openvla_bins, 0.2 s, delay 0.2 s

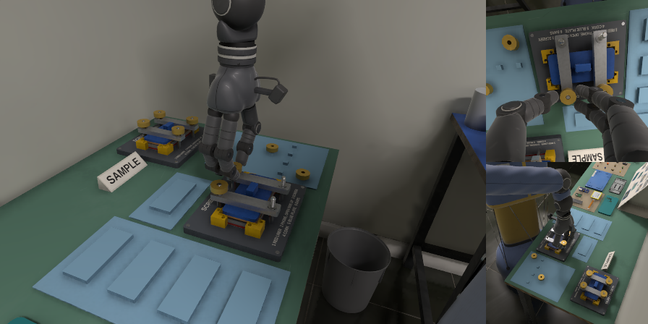R -16 0 576, -4 87 49, -52 40 -76, 29, tips 0 -27 176, 15 24 178, -15 24 178. Camera 1157, 4 -87 -50

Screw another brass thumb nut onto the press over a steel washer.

127 128 128 132 63 92 47 128 128 128 128 128 128 128 128 128
